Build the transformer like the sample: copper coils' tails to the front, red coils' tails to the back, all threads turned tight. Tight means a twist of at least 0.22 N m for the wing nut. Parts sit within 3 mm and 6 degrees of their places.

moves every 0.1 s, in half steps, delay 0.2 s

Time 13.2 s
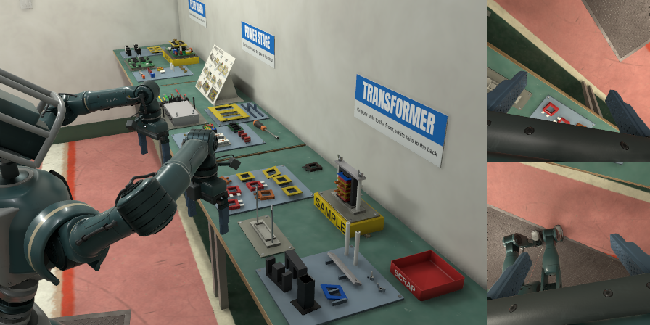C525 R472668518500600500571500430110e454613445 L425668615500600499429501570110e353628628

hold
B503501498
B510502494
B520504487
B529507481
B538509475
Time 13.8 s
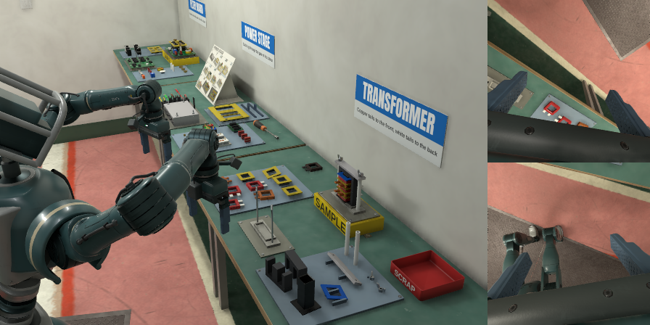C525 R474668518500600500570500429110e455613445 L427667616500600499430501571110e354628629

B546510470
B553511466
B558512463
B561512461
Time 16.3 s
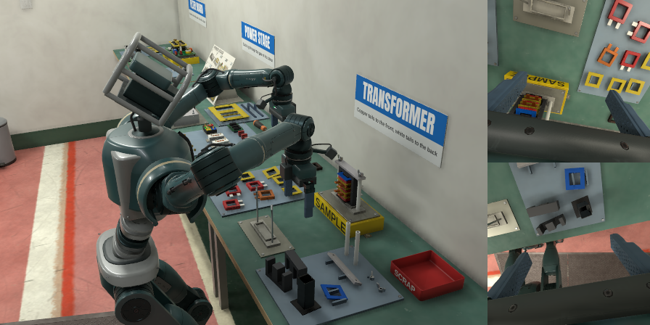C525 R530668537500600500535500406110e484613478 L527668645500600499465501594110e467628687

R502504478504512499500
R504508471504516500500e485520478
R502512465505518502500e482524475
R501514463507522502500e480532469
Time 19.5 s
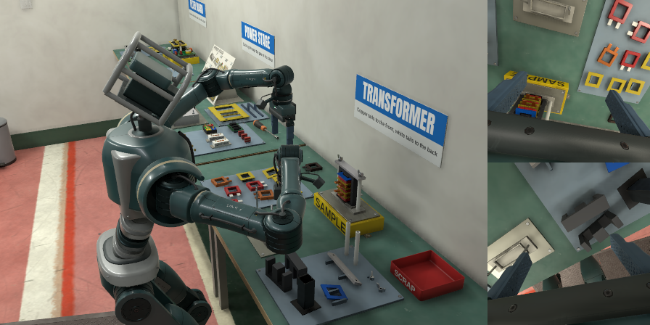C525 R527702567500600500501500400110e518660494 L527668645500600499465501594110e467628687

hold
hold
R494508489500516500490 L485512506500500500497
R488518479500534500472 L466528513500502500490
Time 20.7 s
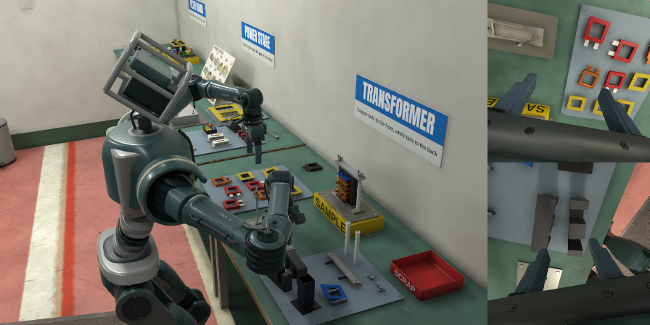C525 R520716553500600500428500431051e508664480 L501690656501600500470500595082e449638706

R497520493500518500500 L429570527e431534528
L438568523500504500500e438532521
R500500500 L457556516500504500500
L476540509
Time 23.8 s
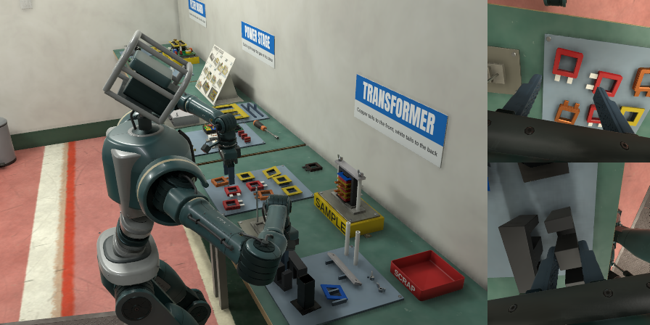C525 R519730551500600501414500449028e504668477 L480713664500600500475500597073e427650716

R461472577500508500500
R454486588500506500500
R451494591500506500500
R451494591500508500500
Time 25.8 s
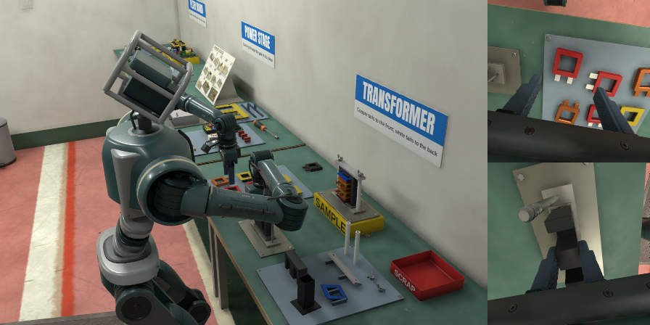C525 R509726615500600500407500464028e526676541 L480713664500600500475500597073e427650716

R503506501500502500500
R503514503501504502500
R503516501
R500516500500502500510
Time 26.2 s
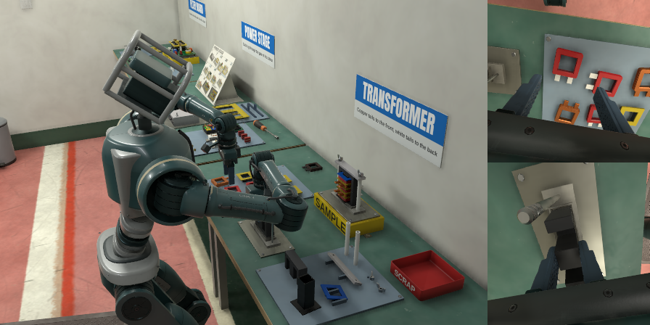C525 R510727615500600500406500466028e525676541 L480713664500600500475500597073e427650716

R500508500500500500509
R500502500
hold
hold
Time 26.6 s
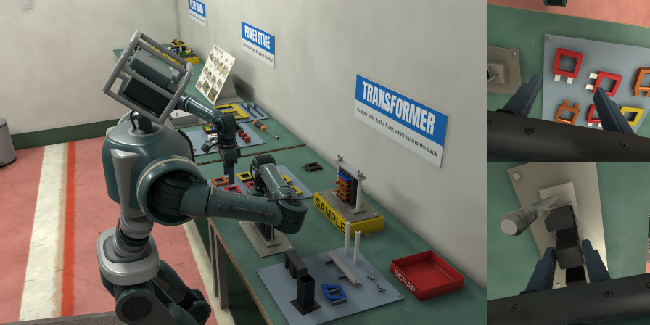C525 R510730615499600501406499466037e525678541 L480713664500600500475500597073e427650716

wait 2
R499482498
R499460498
R500438496
R503428486
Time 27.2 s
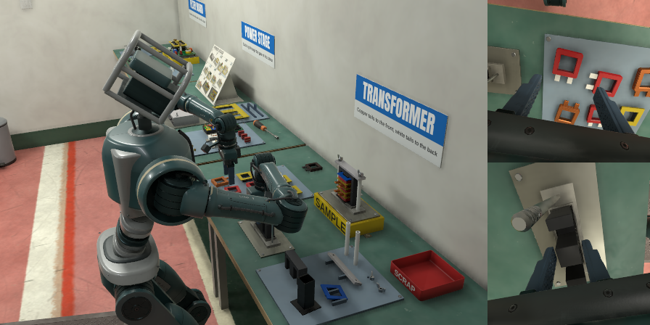C525 R510727615499600500406499466037e525677541 L480713664500600500475500597073e427650716

R515446454500498500500
R523472421500496500503
R528486404500494500500
R527490402
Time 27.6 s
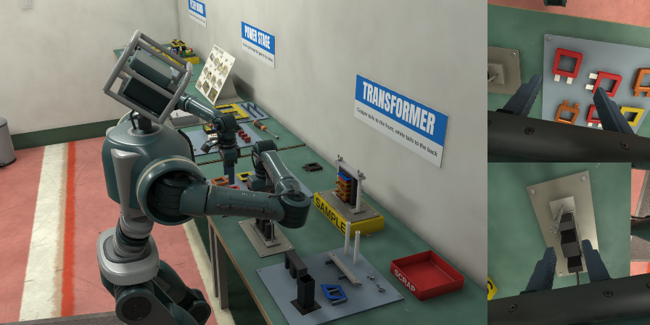C525 R512715607499600501406500465037e527671536 L480713664500600500475500597073e427650716

R528492404498496501500
R528494404498494501500
R528494404
R530492403500496500504
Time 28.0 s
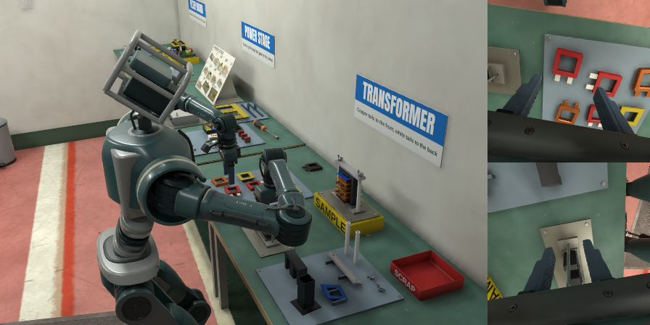C525 R518713585500600501408500461040e525669514 L480713664500600500475500597073e427650716

R530494403500496500500
R528494404500496500500
R528494404500496500500
R528494404498496501500
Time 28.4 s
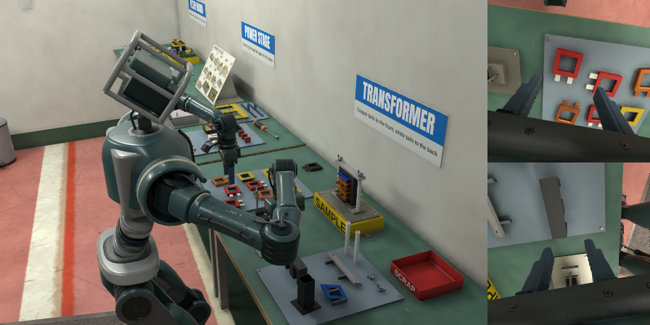C525 R525711564500600501409500458044e516666492 L480713664500600500475500597073e427650716

R530494403498494501500
R530498403500494500504
R527504408
R525508418499496498500
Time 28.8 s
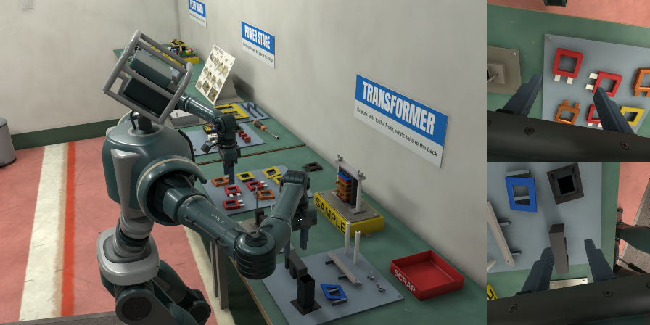C525 R531710542500600500411500455044e502662475 L480713664500600500475500597073e427650716

R517516442
R511520466
R505512485
hold
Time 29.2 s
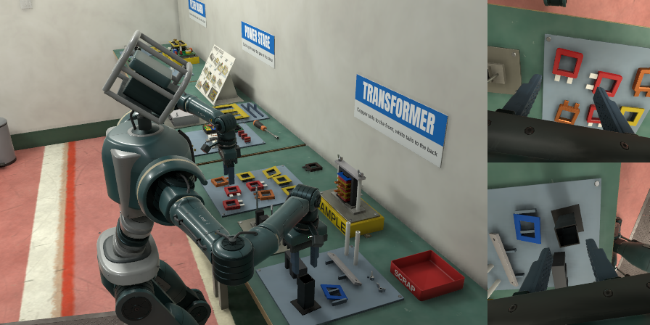C525 R535712526501600500412501453048e490658466 L480713664500600500475500597073e427650716

R500500500500500500500
hold
R501502502
R501516502
R502530499
R502534499
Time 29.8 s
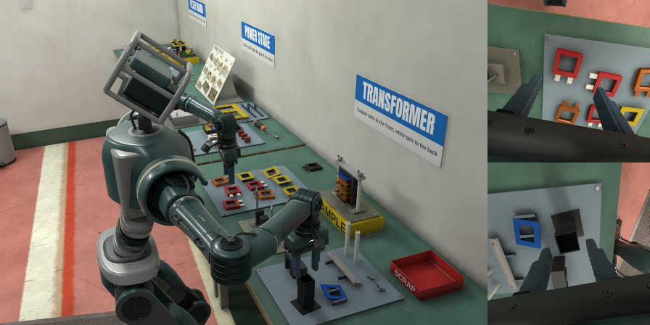C525 R535714525501600500412501453048e489658465 L480713664500600500475500597073e427650716

R500534500
R500530500
R500526500
R500516500
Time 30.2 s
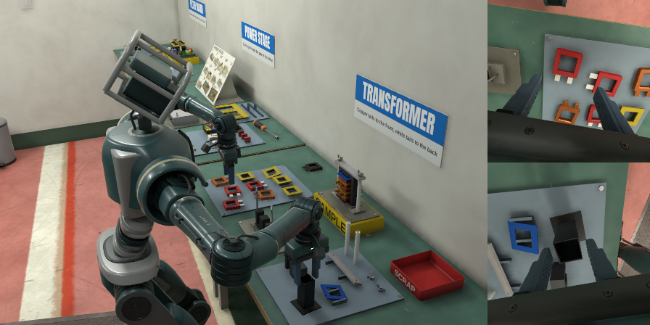C525 R536721525501600500412501453048e490659466 L480713664500600500475500597073e427650716

hold
hold
R500498500500498500474
hold
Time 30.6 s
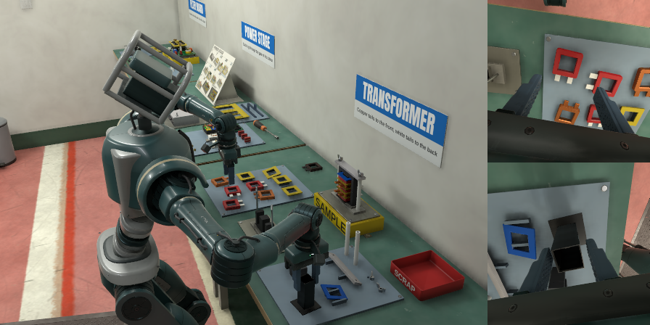C525 R536724525501600500412501453048e490660466 L480713664500600500475500597073e427650716

R500500500
hold
hold
hold
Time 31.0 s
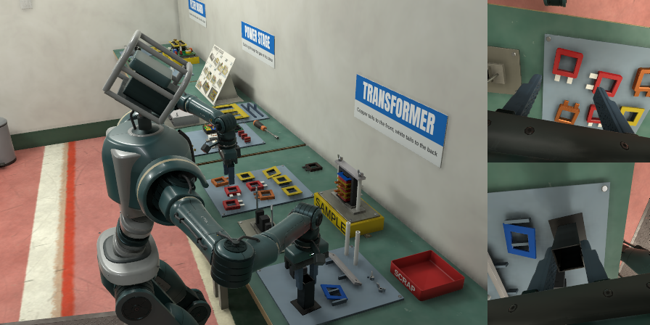C525 R536724525501600500412501452033e490660466 L480713664500600500475500597073e427650716

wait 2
R500482500
R500460500
R498436505500502500500
R492422514500504500500
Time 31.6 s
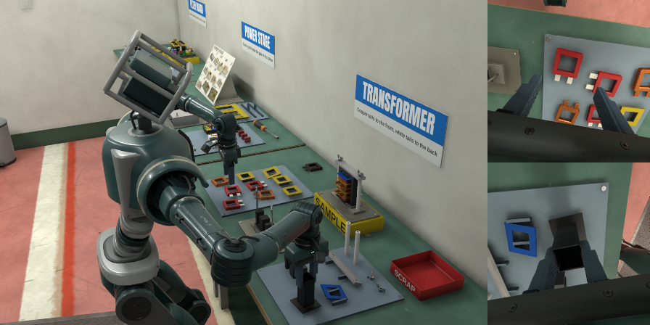C525 R536721525501600500412501452032e490660466 L480713664500600500475500597073e427650716

R479432540500504500500
R463452567500504500500e540502526
R454470582498504501500e552504536
R450482587501504502500
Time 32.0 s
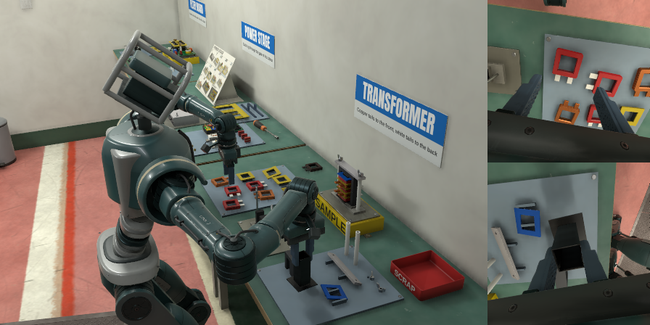C525 R532707532501600500411501454032e492659467 L480713664500600500475500597073e427650716

R450490589501504502500
R450492589500504500500
R450492589500504500500
R450494587503504501500
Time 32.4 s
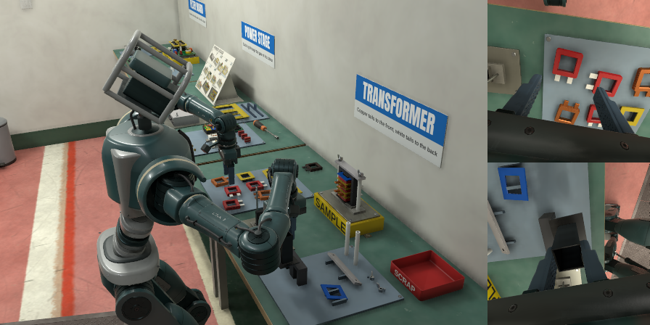C525 R522703551500600500410500457032e504660477 L480713664500600500475500597073e427650716

R450496587503504501500e555502590
R450494589500504500500
R450494589500506500500e546486605
R452494589e536474606
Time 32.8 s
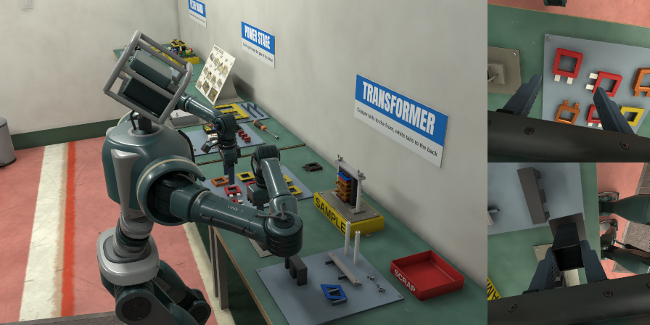C525 R511701571500600501409501460032e519663495 L480713664500600500475500597073e427650716

R455494590503504501500e527478605
R463498593503504501500
R483502596500504500500
R504506595500504500500
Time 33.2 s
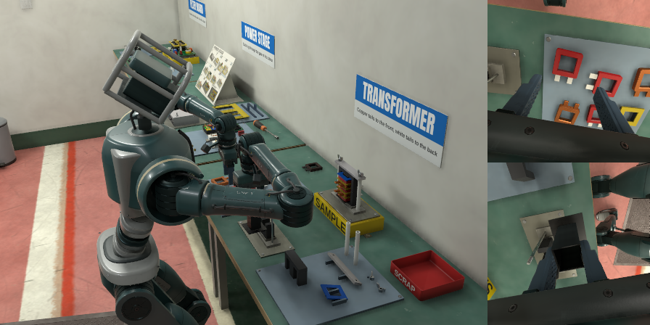C525 R500700591500600501407500463032e528659519 L480713664500600500475500597073e427650716

R531512582502504499500
R552516564
R551514539
R537510520
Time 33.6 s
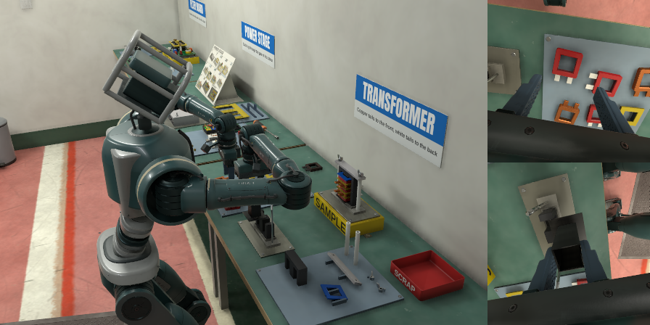C525 R503702611499600501406500466032e529659539 L480713664500600500475500597073e427650716

R522506507
hold
R502500499500502500500
hold
